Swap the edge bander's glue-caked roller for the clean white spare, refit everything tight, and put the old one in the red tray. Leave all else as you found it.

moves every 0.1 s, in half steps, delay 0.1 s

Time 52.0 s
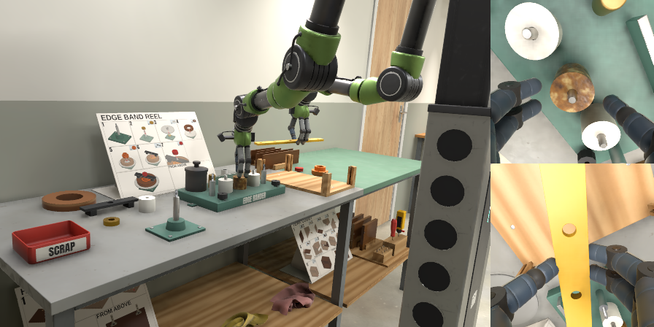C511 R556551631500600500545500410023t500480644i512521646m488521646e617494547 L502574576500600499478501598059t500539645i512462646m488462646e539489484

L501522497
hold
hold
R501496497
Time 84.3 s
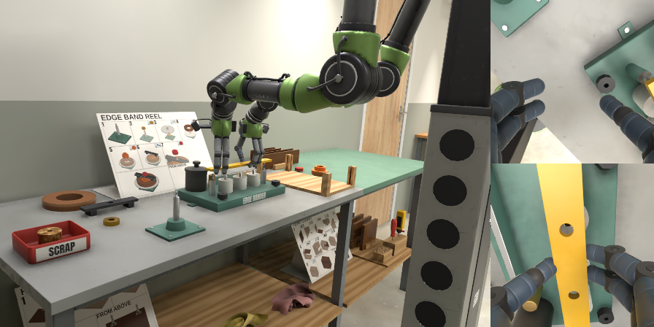C511 R508566582498600498575500433023t500478645i512519645m488519645e603492545 L487559526500600500485500599053t500536645i512465646m488466646e556495453

R501518497
R502520499
R502522499
R502522499
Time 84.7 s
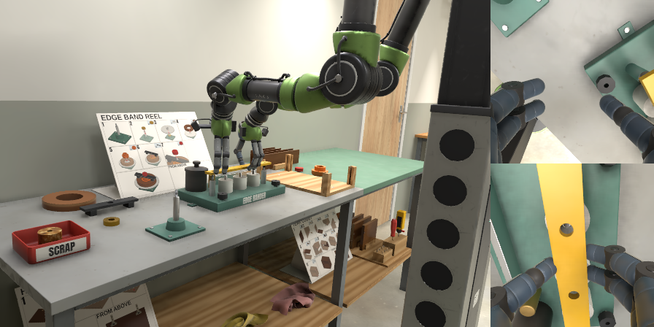C511 R508569582498600498575500434023t500478645i512519645m488519645e602491546 L487559526500600500485500599053t500536645i512465646m488466646e556495453

R502520499
R502518499
R502516499
R502512499
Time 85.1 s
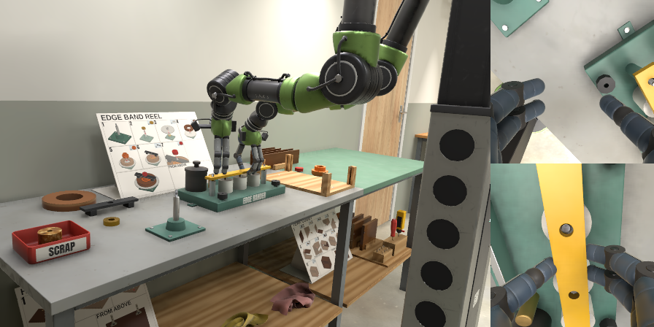C511 R508573582498600497575500434023t500478645i512519645m488519645e601491546 L487559526500600500485500599053t500536645i512465646m488466646e557495453

R502508499
hold
hold
hold
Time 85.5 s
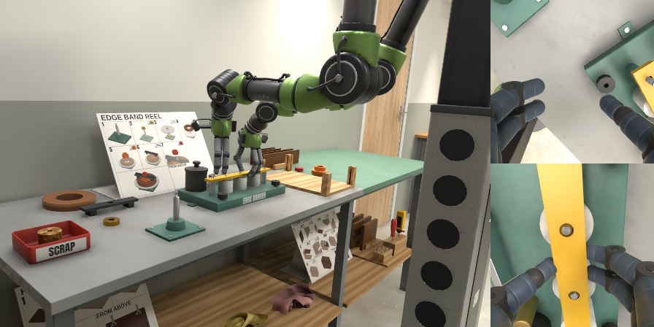C511 R508574582498600498575500433023t500478645i512519645m488519645e600491546 L487559526500600500485500599053t500536645i512465646m488466646e557495453

R502500499500498500500t500524489i500483494m500481492 Lt500496500i500504500m500504500
Rt500509497i500494498m500493498 Li500503500m500503500
R502498499t500499500i500501500m500501500 Lt500485496i500512498m500511498
R502496499t500498500i500501500m500502500 Lt500496500i500503500m500502500
